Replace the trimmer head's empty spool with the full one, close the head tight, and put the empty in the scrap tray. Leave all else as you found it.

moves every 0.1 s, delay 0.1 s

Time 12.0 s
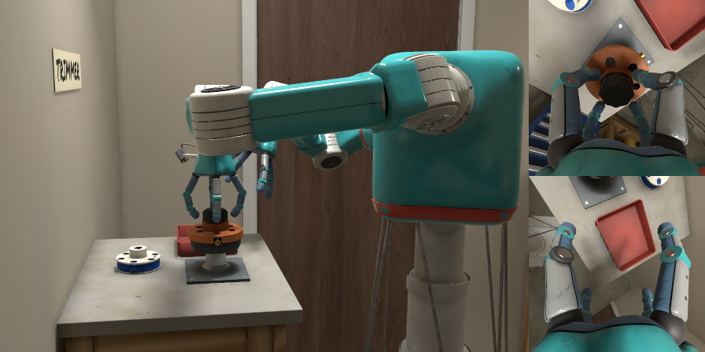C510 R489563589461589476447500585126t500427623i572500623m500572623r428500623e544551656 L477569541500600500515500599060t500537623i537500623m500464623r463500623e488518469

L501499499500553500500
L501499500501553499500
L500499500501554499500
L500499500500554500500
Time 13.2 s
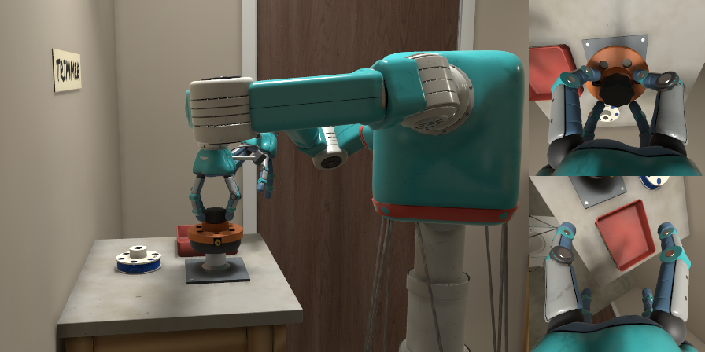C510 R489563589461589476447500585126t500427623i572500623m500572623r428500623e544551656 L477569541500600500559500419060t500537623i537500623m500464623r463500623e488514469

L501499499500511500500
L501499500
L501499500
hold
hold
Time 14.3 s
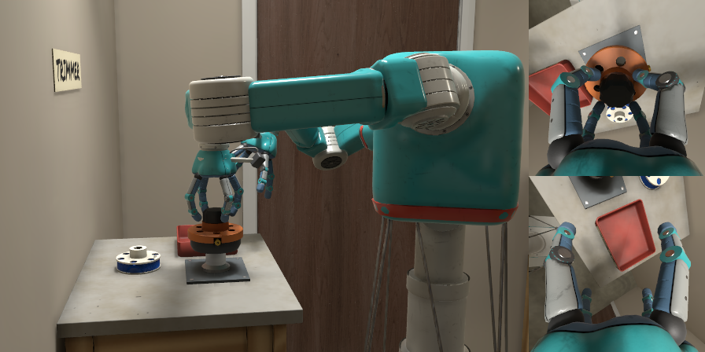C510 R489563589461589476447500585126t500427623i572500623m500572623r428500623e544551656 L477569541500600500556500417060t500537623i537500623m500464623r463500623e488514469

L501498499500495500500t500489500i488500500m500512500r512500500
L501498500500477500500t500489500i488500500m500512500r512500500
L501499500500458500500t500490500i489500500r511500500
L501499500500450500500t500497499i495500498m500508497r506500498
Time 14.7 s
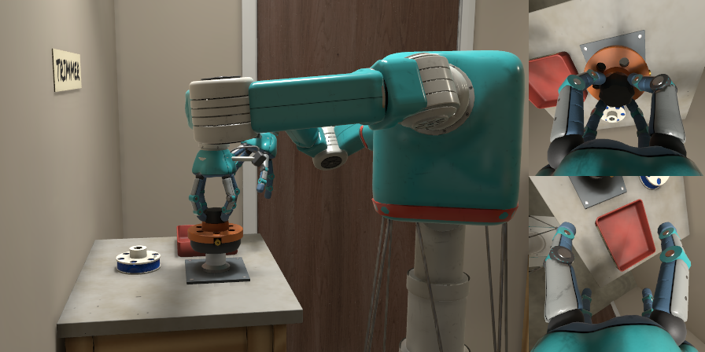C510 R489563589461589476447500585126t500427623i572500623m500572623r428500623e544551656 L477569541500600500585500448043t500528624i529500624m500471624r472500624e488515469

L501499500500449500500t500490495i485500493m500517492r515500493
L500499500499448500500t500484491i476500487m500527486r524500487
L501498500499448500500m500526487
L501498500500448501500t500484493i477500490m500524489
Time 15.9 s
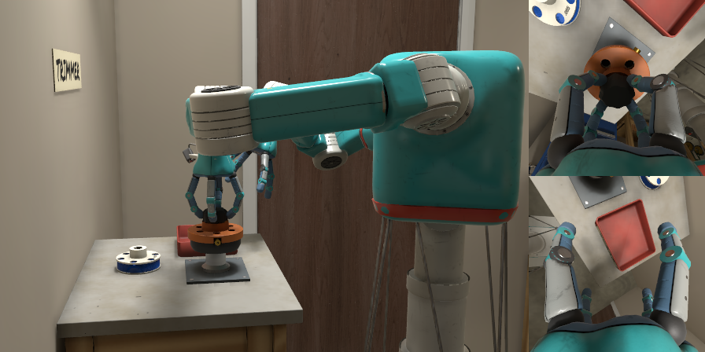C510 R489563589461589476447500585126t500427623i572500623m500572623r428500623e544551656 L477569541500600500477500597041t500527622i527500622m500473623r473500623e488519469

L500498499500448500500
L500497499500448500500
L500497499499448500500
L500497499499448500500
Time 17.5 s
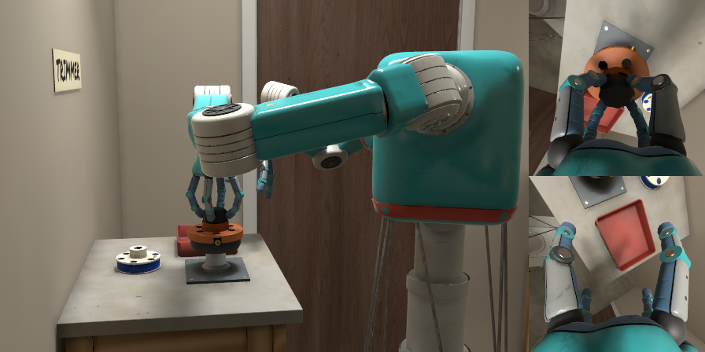C510 R489563589461589476447500585126t500427623i572500623m500572623r428500623e544551656 L477569541500600500482500402041t500527622i527500622m500473623r473500622e489525470

hold
L501497499500501500500t500492498i488500496m500513496r512500496
L501497499500505500500t500500501i499500500m500501500r501500500
L501497499500516500500t500502500i501500500m500499500r499500500
L501498499500529500500t500503500i502500500m500498500r498500500
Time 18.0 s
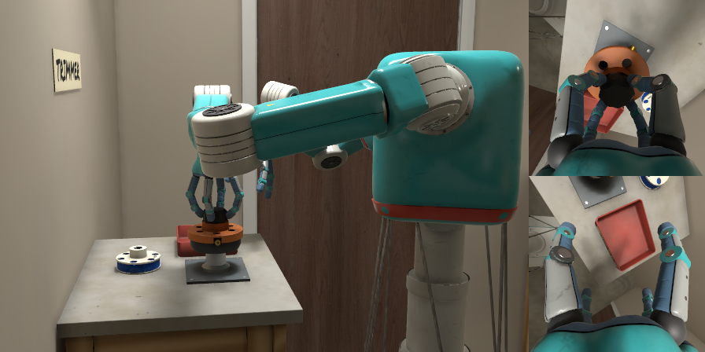C510 R489563589461589476447500585126t500427623i572500623m500572623r428500623e544551656 L477569541500600500476500403043t500528623i529500623m500471623r472500623e489525469

L501498500500541500500t500504499i503500499m500497499r497500499
L501499500500549500500t500506500i506500500m500493500r493500500
L501499500500553500500t500505500i506500500m500493499r493500500
L501499500501554500500t500504501m500495500
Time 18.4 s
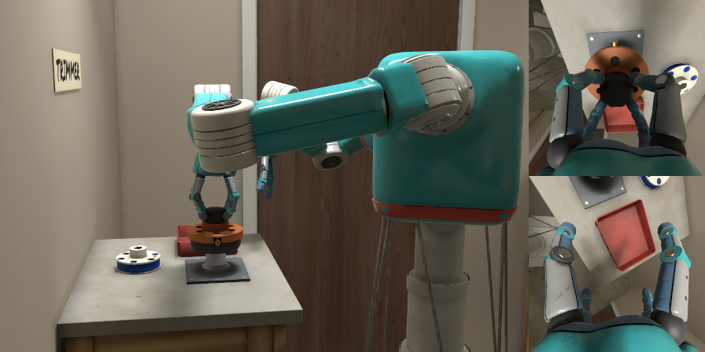C510 R489563589461589476447500585126t500427623i572500623m500572623r428500623e544551656 L477569541500600500417500445055t500534623i534500623m500465623r466500623e489523469

L501499500501554500500
L501499499500553500500
L501498500500553500500t500501500
L501498500500554500500
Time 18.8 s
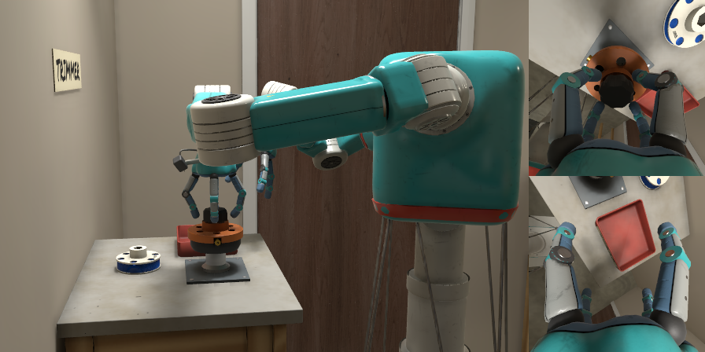C510 R489563589461589476447500585126t500427623i572500623m500572623r428500623e544551656 L477569541500600500401500512059t500536623i536500623m500463623r464500623e489521469

L501499500500554500500
L501499500500553499500
L501498500500553499500
L501498499501554500500
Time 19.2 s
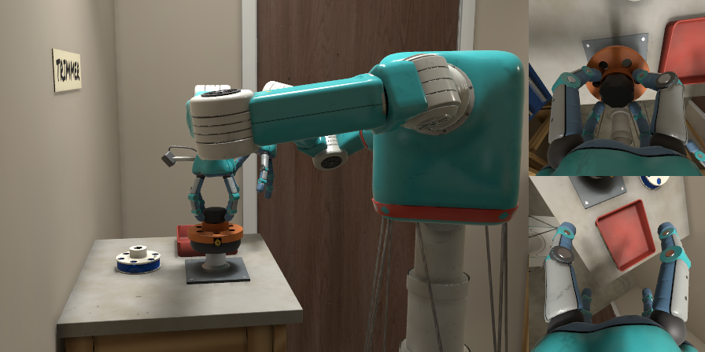C510 R489563589461589476447500585126t500427623i572500623m500572623r428500623e544551656 L477569541500600500440501580060t500537623i536500623m500463623r463500623e488519469

L501499499501554500500
L501499500500553500500
L501498500500553500500
L501498500501554500500
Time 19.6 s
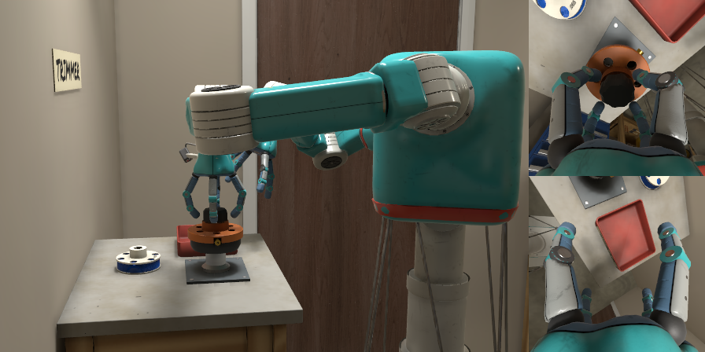C510 R489563589461589476447500585126t500427623i572500623m500572623r428500623e544551656 L477569541500600500517500599060t500537623i536500623m500463623r463500623e488517469

L501499499501554499500
L501499499500553499500
L501498500500553500500
L501498500500554500500
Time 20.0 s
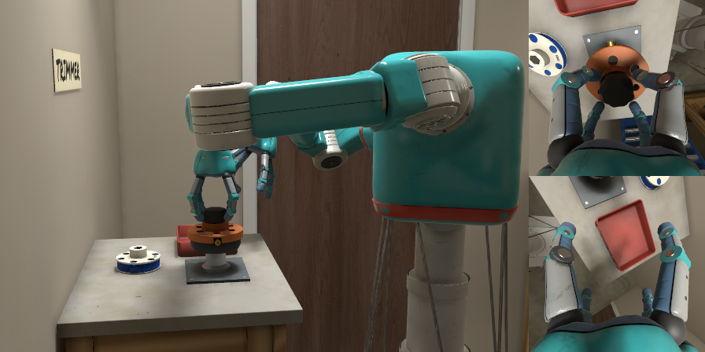C510 R489563589461589476447500585126t500427623i572500623m500572623r428500623e544551656 L477569541500600500583500556060t500537623i536500623m500463623r463500623e488516469

L501499500500554500500
L501499500501553500500
L501499500501554500500
L501498500500554500500
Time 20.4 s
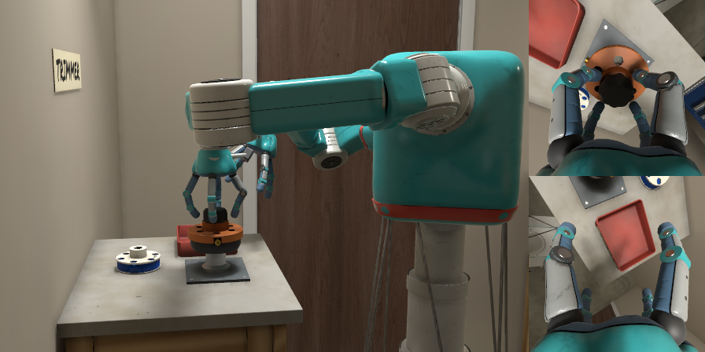C510 R489563589461589476447500585126t500427623i572500623m500572623r428500623e544551656 L477569541500600500595500468060t500537623i536500623m500463623r463500623e488515468

L500498500500553500500
L500499500500550499500
L501499499500531500500
L501499500500511500500
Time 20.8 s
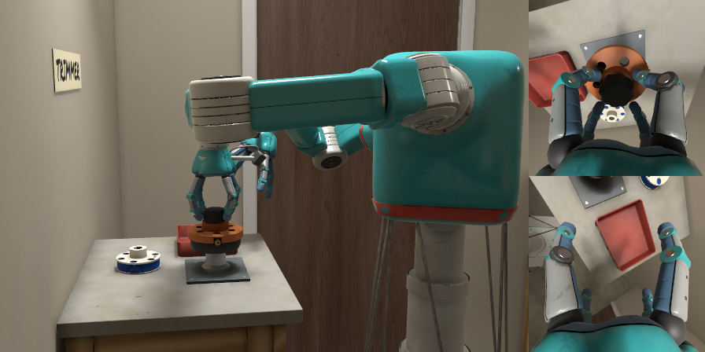C510 R489563589461589476447500585126t500427623i572500623m500572623r428500623e544551656 L477569541500600500557500418060t500537623i536500623m500463623r463500623e488514469

hold
hold
L501498499500499500500t500496500i496500500m500504500r504500500
L502498499500495500500t500488500i489500500m500512500r511500500
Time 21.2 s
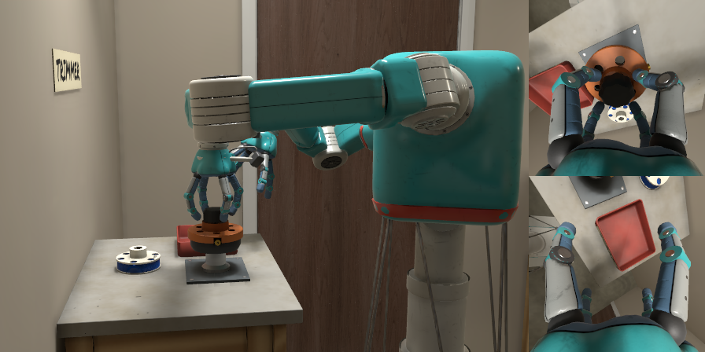C510 R489563589461589476447500585126t500427623i572500623m500572623r428500623e544551656 L477569541500600500553500416059t500536623i536500623m500464623r464500623e488514469

L501498500500477500500t500488500i489500500r511500500
L501499500500458501500t500488500i488500500m500512500r511500500
L501499500500449501500t500498499i496500499m500504499r503500499
L501499500500448500500t500491495i487500494m500513494r512500495
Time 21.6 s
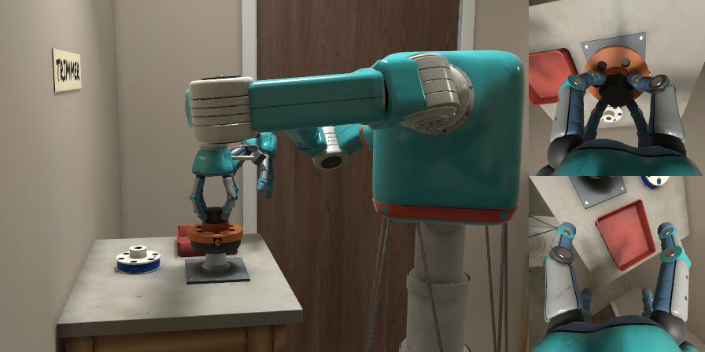C510 R489563589461589476447500585126t500427623i572500623m500572623r428500623e544551656 L477569541500600500589500454043t500528624i528500624m500471624r472500624e488515469

L500499500500448500500t500484492i477500489m500523489r521500490
L500499500500448500500t500482492i475500488m500525488r523500489
L501498500499447501500i476500489m500523489
L501498500499447501500
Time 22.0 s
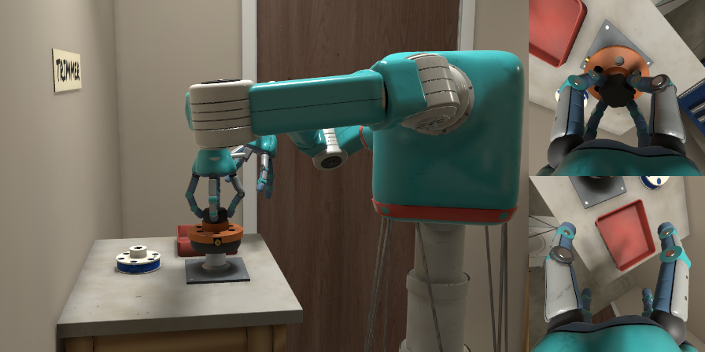C510 R489563589461589476447500585126t500427623i572500623m500572623r428500623e544551656 L477569541500600500595500531040t500527623i527500622m500473623r473500622e488516469

L500498499500448500500
L500498499500448500500t500484493
L500498499500447501500
L500498499499447501500
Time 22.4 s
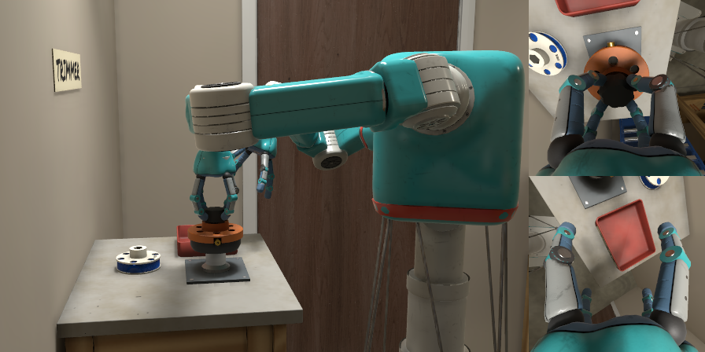C510 R489563589461589476447500585126t500427623i572500623m500572623r428500623e544551656 L477569541500600500554500584040t500527623i527500622m500473622r473500622e488517469

L500498499499448500500
L500498499500448500500
L500498499500447501500
L500498499499447501500
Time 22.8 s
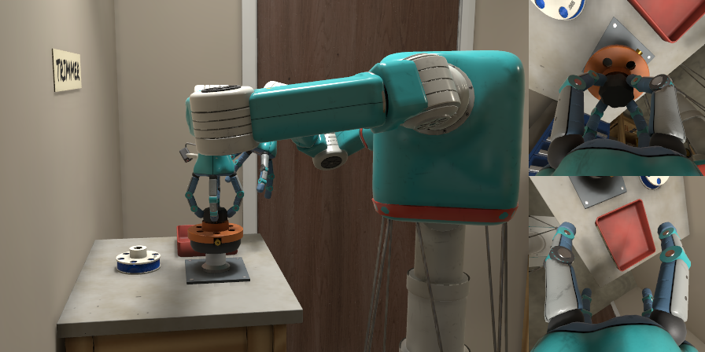C510 R489563589461589476447500585126t500427623i572500623m500572623r428500623e544551656 L477569541500600501478499598040t500527623i527500622m500473622r473500622e488519468

L500498499499448500500
L500498499499448500500
L501498499499447500500
L501498499500447500500
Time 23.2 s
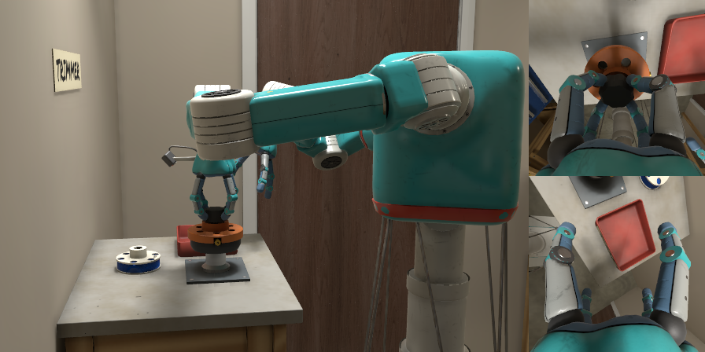C510 R489563589461589476447500585126t500427623i572500623m500572623r428500623e544551656 L477569541500600500410500544040t500527622i527500622m500473622r473500622e489520469

L501498499500448500500
L501498499499448500500
L501498499499448500500
L501498499499448500500
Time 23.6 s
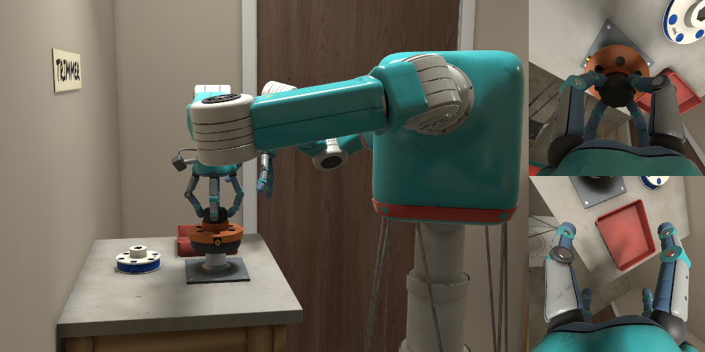C510 R489563589461589476447500585126t500427623i572500623m500572623r428500623e544551656 L477569541500600500403500477040t500527622i527500622m500473622r473500622e489522469

L501497499500447500500
L501497499500447500500
L501498499500448500500
L501498499499451500500
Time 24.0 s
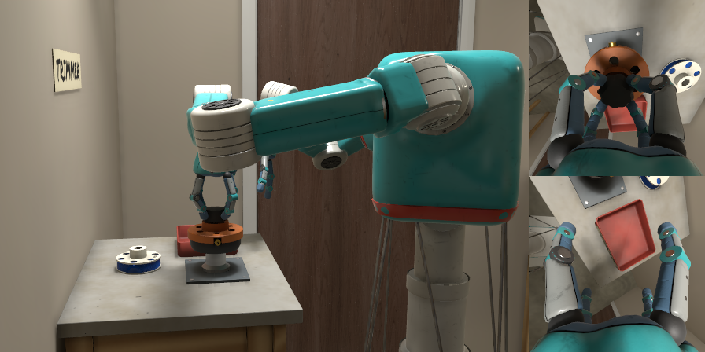C510 R489563589461589476447500585126t500427623i572500623m500572623r428500623e544551656 L477569541500600500457500410040t500527622i527500622m500473622r473500622e489524469

L501497500499469500500
hold
hold
hold
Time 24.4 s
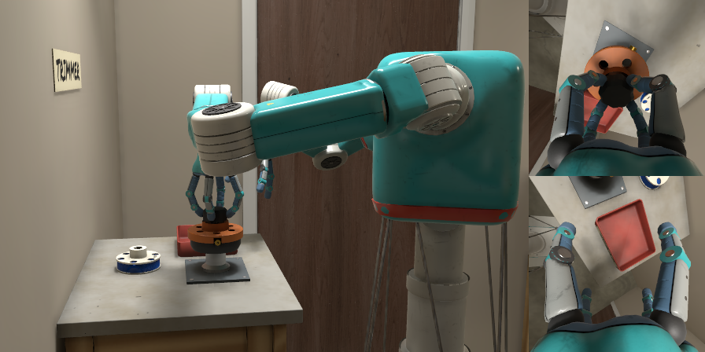C510 R489563589461589476447500585126t500427623i572500623m500572623r428500623e544551656 L477569541500600500483500402040t500527622i527500622m500473622r473500622e489525470

L501498499501501500500t500492497i488500496m500512496r511500496
L501498499501504500500t500499500i499500500m500501500r501500500
L501498500500516500500t500502500i501500500m500499500r499500500
L501498500500528500500t500503500i502500500m500498500r498500500
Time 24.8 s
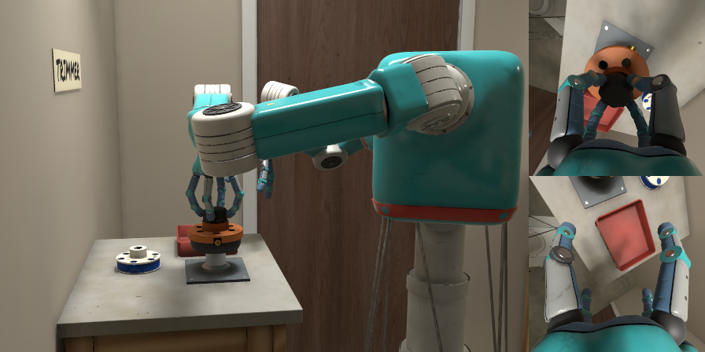C510 R489563589461589476447500585126t500427623i572500623m500572623r428500623e544551656 L477569541500600500472500404044t500528623i529500623m500471623r472500623e489525469

L501498500500540500500t500504500i503500500m500497500r497500500
L501498499500549500500t500507500i507500500m500493500r493500500
L501499499500553500500i507500500m500492500r492500500
L501499500500554500500i505500500m500495500r494500500
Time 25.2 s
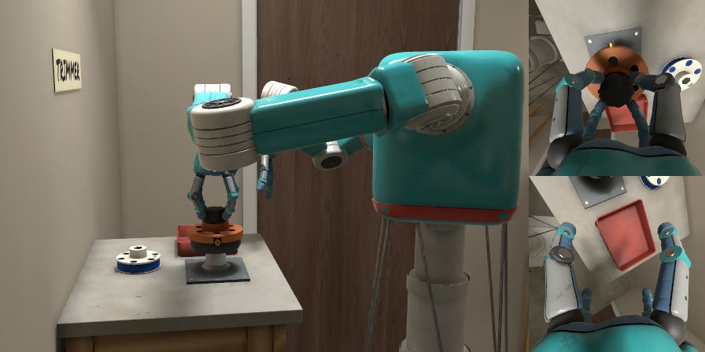C510 R489563589461589476447500585126t500427623i572500623m500572623r428500623e544551656 L477568541500600500417500444055t500535623i534500623m500466623r466500623e489522469

L501499500500554500500t500502500
L501499500500554499500
L501498500500553499500
L501498499501553500500
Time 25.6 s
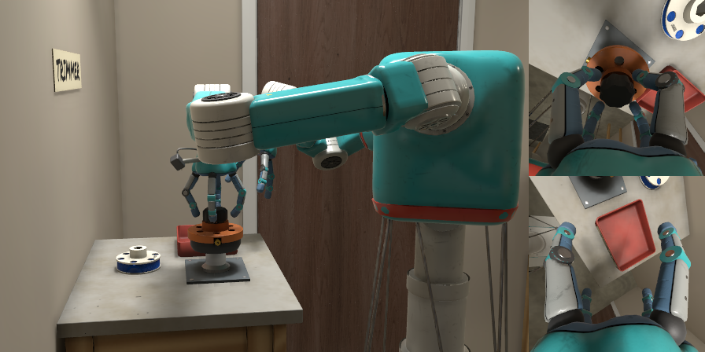C510 R489563589461589476447500585126t500427623i572500623m500572623r428500623e544551656 L477568541500600500405500531059t500536623i537500623m500463623r463500623e488520469

L501499499501554500500
L501499500500554500500
L501498500500553500500
L501498500501553500500
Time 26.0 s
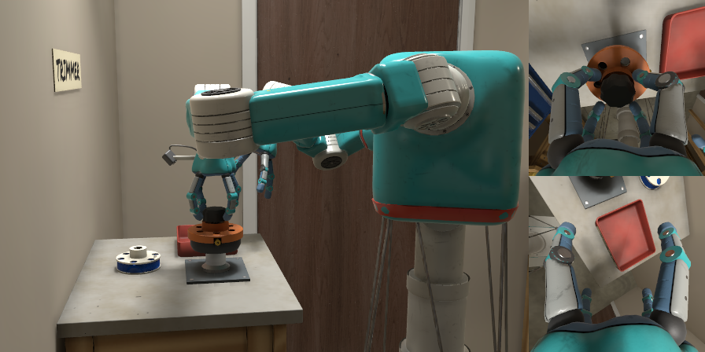C510 R489563589461589476447500585126t500427623i572500623m500572623r428500623e544551656 L477568541500600500457500590060t500536623i537500623m500463623r463500623e488519469

L501499500501554499500
L501499500500554500500
L501499500500553500500
L501498499500553500500
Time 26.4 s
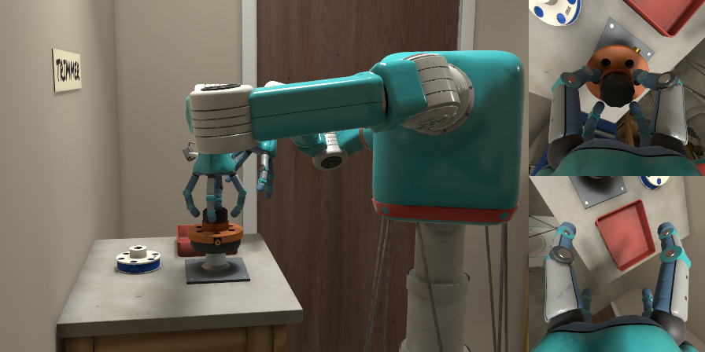C510 R489563589461589476447500585126t500427623i572500623m500572623r428500623e544551656 L477569541500600500536500593060t500536623i537500623m500463623r463500623e488517469

L500498499501554500500
L501499500501554499500
L501499500500553499500
L501498500500553500500
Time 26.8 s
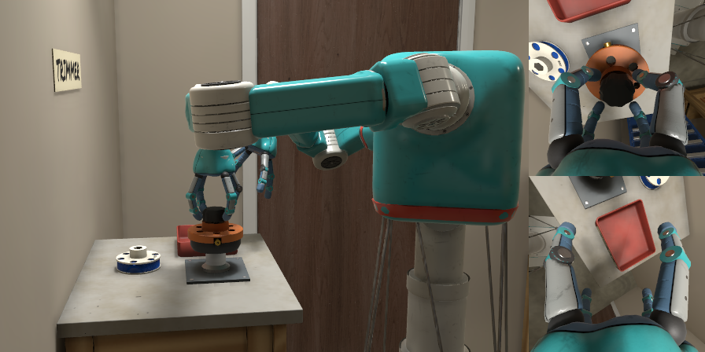C510 R489563589461589476447500585126t500427623i572500623m500572623r428500623e544551656 L477569541500600500588500548060t500536623i537500623m500463623r463500623e488516469

L501498500501554500500
L501499500501554500500
L501499500500554500500
L501499500500554500500
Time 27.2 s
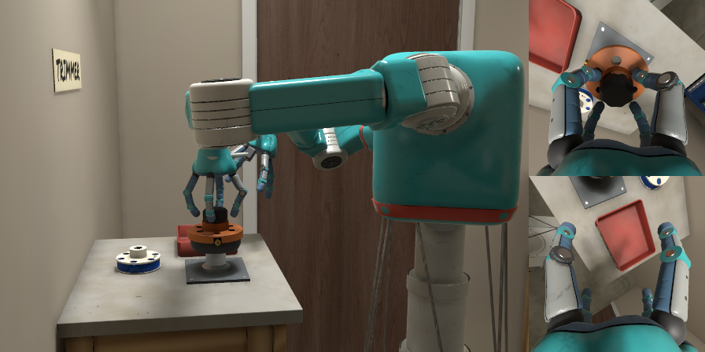C510 R489563589461589476447500585126t500427623i572500623m500572623r428500623e544551656 L477569541500600500591500459060t500536623i537500623m500463623r463500623e488515469

L501498500500553500500
L501498499500549500500
L501499499500531500500
L501499500500511500500
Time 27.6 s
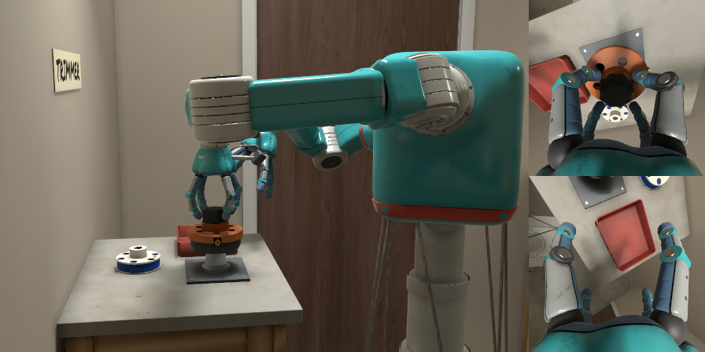C510 R489563589461589476447500585126t500427623i572500623m500572623r428500623e544551656 L477568541500600500556500417060t500536623i537500623m500463623r463500623e488514469

L500499500500502500500
hold
hold
L502498500500499500500t500496500i496500500m500504500r503500500
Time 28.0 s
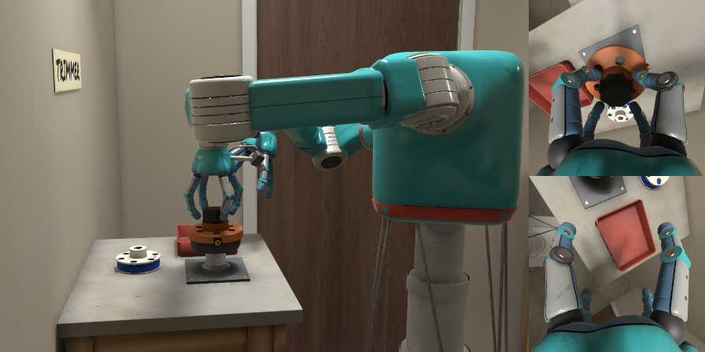C510 R489563589461589476447500585126t500427623i572500623m500572623r428500623e544551656 L477569541500600500554500416059t500536623i537500623m500463623r463500623e488514469

L502498500500495500500t500488500i488500500m500512500r511500500
L501499500500477500500
L500499500500458500500t500488500i488500500m500512500r511500500
L500498500500450500500t500498499i497500499m500504499r502500499
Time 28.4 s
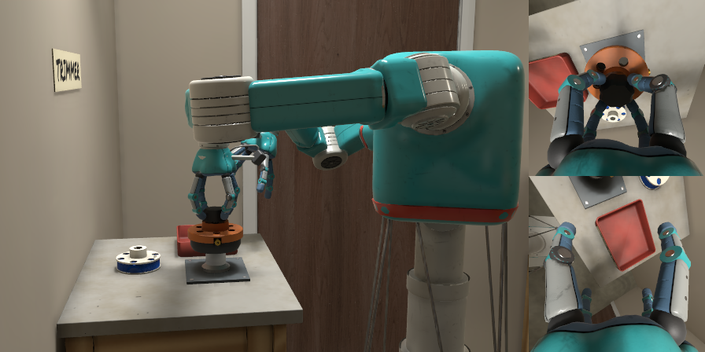C510 R489563589461589476447500585126t500427623i572500623m500572623r428500623e544551656 L477568541500600500579500438043t500528624i528500624m500471624r471500623e488514469

L500499500500448501500t500491496i487500495m500514495r511500496
L500499499500447501500t500484492i477500489m500523489r520500491
L501498499500448500500t500481491i475500487m500525487r523500489
L500498499499448500500t500482492i475500488
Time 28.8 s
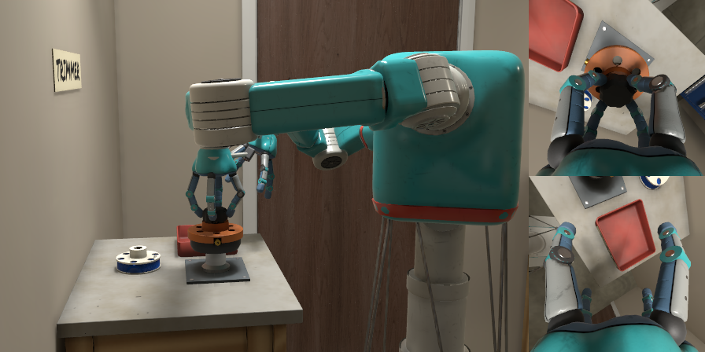C510 R489563589461589476447500585126t500427623i572500623m500572623r428500623e544551656 L477569541500600500599500512040t500527623i527500623m500473623r473500622e488516468

L500498499499448500500r522500490
L501497499500447501500
L501497499500447501500
L500498499499448500500
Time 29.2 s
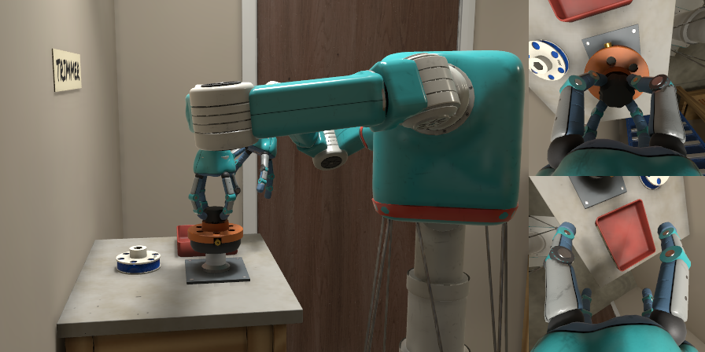C510 R489563589461589476447500585126t500427623i572500623m500572623r428500623e544551656 L477569541500600500553500585040t500527623i527500623m500473623r473500622e488517468

L501497499499448500500
L501497499499448501500
L501498499500448501500
L501497499500447500500
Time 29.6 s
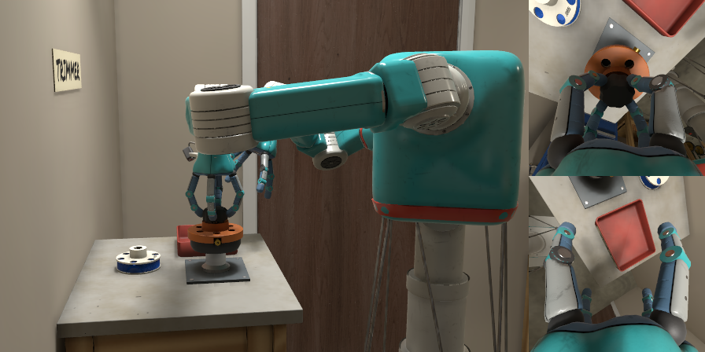C510 R489563589461589476447500585126t500427623i572500623m500572623r428500623e544551656 L477569541500600501478499597040t500527623i527500623m500473623r473500622e488518469

L501497499499447500500
L501498499499448500500
L501497499499448500500
L501497499499448500500
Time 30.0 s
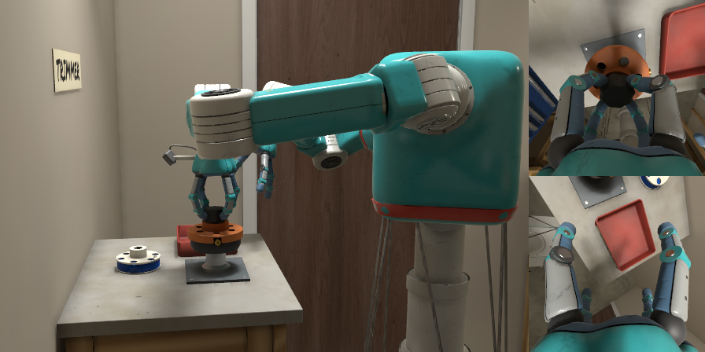C510 R489563589461589476447500585126t500427623i572500623m500572623r428500623e544551656 L477569541500600500421500561040t500527623i527500623m500473623r473500622e488520469

L501497499499448500500
L501497499500447501500
L501497499500447500500
L501497499499448500500
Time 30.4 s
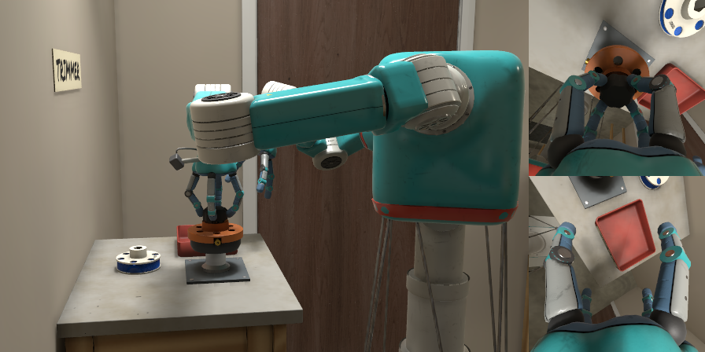C510 R489563589461589476447500585126t500427623i572500623m500572623r428500623e544551656 L477569541500600500403500476040t500527623i527500623m500473623r473500622e489521469

L501497500499448500500
L501497500500448500500
L501497499500448500500
L501497500500448500500
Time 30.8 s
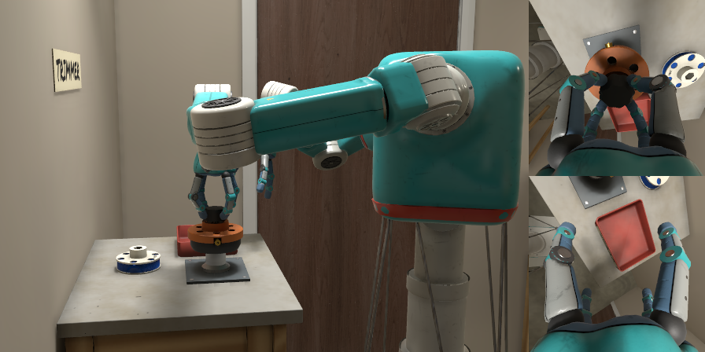C510 R489563589461589476447500585126t500427623i572500623m500572623r428500623e544551656 L477568541500600500448500415040t500527623i527500623m500473623r473500622e489523469

L501497500500451500500
L501497499500469500500
hold
Li476501488r522501490
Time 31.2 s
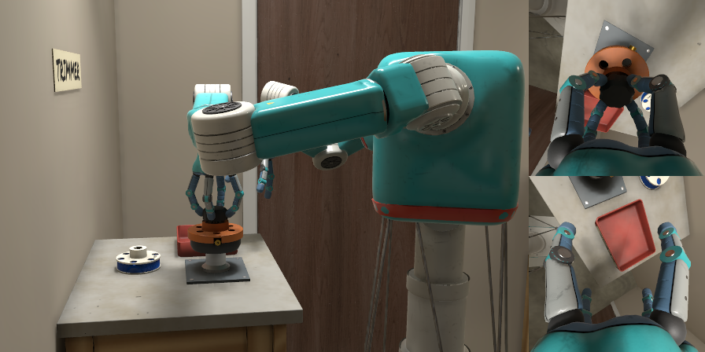C510 R489563589461589476447500585126t500427623i572500623m500572623r428500623e544551656 L477568541500600500483500402040t500527623i527500623m500473623r473500622e489525469

L500497500500500500500i476501488r522501490
Li476501488r522501490
Li476501488r521501490
Lt500487494i481501492m500519492r517501493
L501497499500501500500t500495498i493500498m500507498r506500498
L501497499500504500500t500501500i501500500m500499500r499500500
L501498500500516500500t500502500i502500500m500498500r498500500
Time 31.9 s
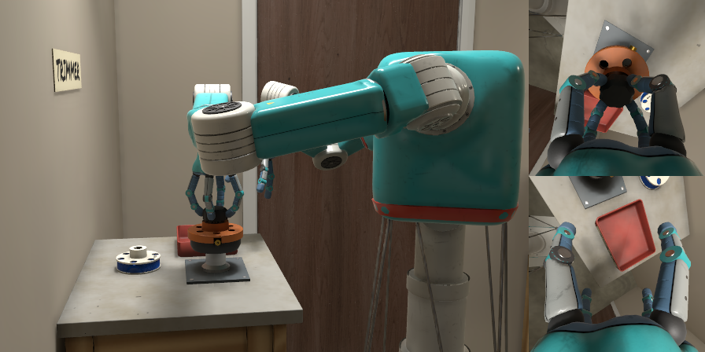C510 R489563589461589476447500585126t500427623i572500623m500572623r428500623e544551656 L477568541500600500481500402042t500527623i528500623m500472623r472500622e489524469

L501498500500529500500t500503500i503500500m500497500r497500500
L501498500500541500500t500504500i503500500m500496500r496500500
L501499499500549500500t500508500i507500500m500493500r492500500
L501499499500552499500t500506500r494500501
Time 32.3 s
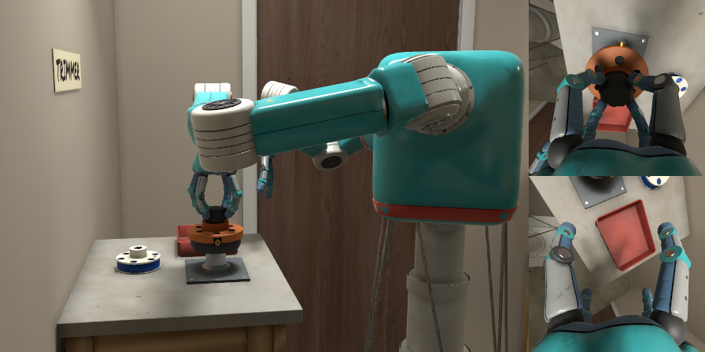C510 R489563589461589476447500585126t500427623i572500623m500572623r428500623e544551656 L477568541500600500430500429052t500532623i532500623m500467623r468500622e489523469

L501499500501553499500m500496500
L501499500501554500500
L501499499500554500500
L501499500500553500500
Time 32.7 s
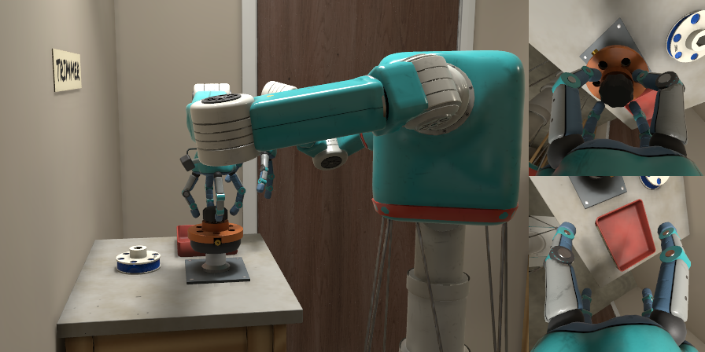C510 R489563589461589476447500585126t500427623i572500623m500572623r428500623e544551656 L477568541500600500400500491059t500536623i537500623m500464623r464500623e489521469

L501499500501553500500
L501499500501554500500
L501498500500554500500
L501498500500553500500
